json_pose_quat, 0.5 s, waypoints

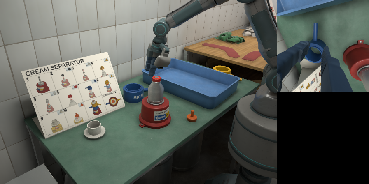R 601 153 156, 19 3 -98, -79 59 -13, 36. Base. Camera 36 1102 637, 50 -73 -47, -83 -56 0
{"arm": {"position": [0.601, 0.153, 0.156], "rotation": [0.094, -0.450, 0.888, -0.028], "gripper": 0.036}, "base": [0.000, 0.000, 0.000]}

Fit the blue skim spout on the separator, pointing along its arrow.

{"arm": {"position": [0.624, 0.121, 0.084], "rotation": [0.121, -0.538, 0.834, -0.025]}}
